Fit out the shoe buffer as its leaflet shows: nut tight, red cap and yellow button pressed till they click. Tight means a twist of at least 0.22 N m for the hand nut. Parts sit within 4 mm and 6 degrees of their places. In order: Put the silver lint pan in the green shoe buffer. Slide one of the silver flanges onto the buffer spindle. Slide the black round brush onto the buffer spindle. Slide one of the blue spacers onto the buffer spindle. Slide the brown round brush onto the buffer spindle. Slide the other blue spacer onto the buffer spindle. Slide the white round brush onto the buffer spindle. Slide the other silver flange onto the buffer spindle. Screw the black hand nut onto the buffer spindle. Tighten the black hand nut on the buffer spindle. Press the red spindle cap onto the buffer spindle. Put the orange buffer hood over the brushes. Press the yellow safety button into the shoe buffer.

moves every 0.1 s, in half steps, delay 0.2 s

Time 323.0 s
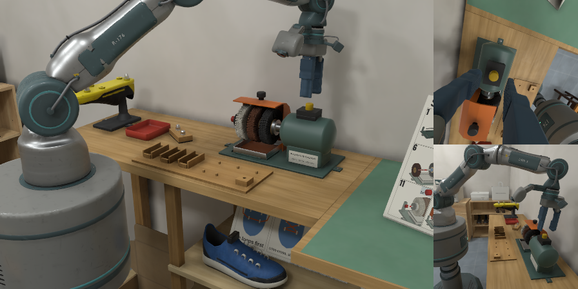C522 R556588564494599490443488418060e473511533

R484464482
R492482492
hold
R496498498
hold
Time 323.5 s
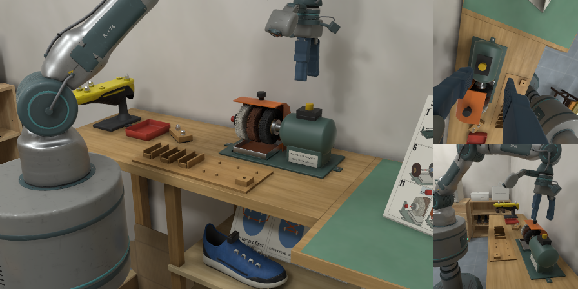C522 R553580560493599490444488418060e470506530

hold
hold
hold
hold
hold
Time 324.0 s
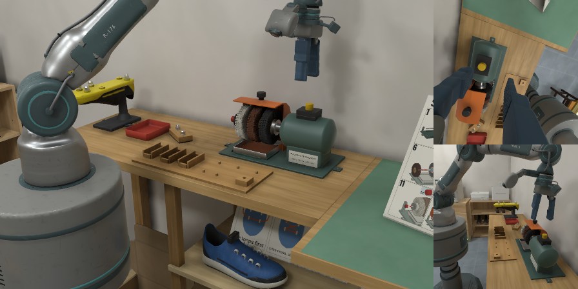C522 R553580559493599489444487418060e470506530

hold
hold
hold
hold
hold
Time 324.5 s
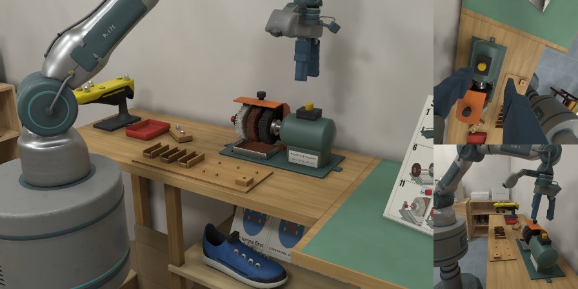C522 R553580559493599489444487418060e470506530

done
